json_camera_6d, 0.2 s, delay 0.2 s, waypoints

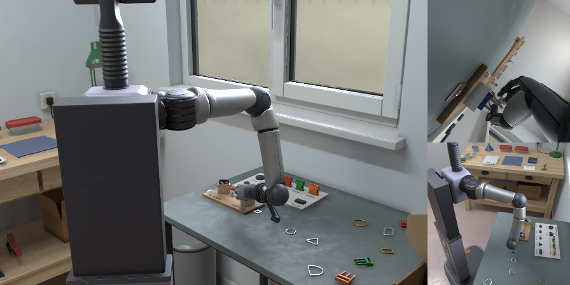R 109 172 1684, 6 -1 100, -100 1 6, 10, tips 14 24 91, 14 56 92, 5 37 62, -8 34 55. Base. Camera 742, -2 -95 -31
{"arm": {"position": [0.109, 0.172, 1.684], "rotation": [0.008, 1.000, 0.007, -0.998, 0.007, 0.057], "gripper": 0.010, "thumb": [0.014, 0.024, 0.091], "index": [0.014, 0.056, 0.092], "middle": [0.005, 0.037, 0.062], "ring": [-0.008, 0.034, 0.055]}, "base": [0.000, 0.000, 0.000]}

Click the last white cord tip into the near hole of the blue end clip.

{"arm": {"position": [0.109, 0.170, 1.684], "rotation": [-0.006, 0.982, -0.186, -0.998, 0.004, 0.056], "gripper": 0.012, "thumb": [0.014, 0.022, 0.091], "index": [0.015, 0.056, 0.092], "middle": [0.005, 0.037, 0.061], "ring": [-0.008, 0.034, 0.055]}, "base": [0.000, 0.000, 0.000]}
